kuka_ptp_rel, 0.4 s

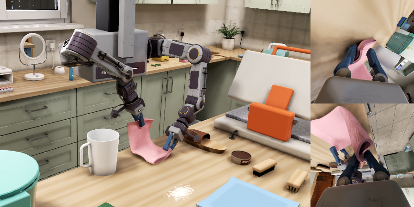R joints 112 24 54 131 33 8 -82, 269 -34 117, 4 42 -91, -100 1 -4, 4. L joints 97 8 14 94 -35 4 -171, 388 20 29, 19 -75 -64, 20 -61 77, 23. Torso joints 686. Base. Camera 1371 -933 671, -71 63 -31, 65 76 6

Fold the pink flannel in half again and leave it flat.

R: PTP_REL {A1 -1.40, A2 0.22, A3 -0.30, A4 -7.86, A5 -0.70, A6 -10.76, A7 -2.66}
R: GRIP(0.4)
L: PTP_REL {A1 5.20, A2 -0.62, A3 -7.90, A4 3.28, A5 -4.74, A6 -1.08, A7 7.36}
L: GRIP(49.7)
SET_torso({t1 1.7})
